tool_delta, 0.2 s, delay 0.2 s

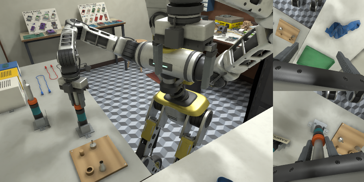R -274 462 694, 0 100 0, 93 0 -37, 36. L 89 206 407, 0 100 0, 75 0 -66, 110. Base. Camera 614, -3 51 86, 100 5 0

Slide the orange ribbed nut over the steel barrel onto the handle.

R500500501500500556490 L500500500
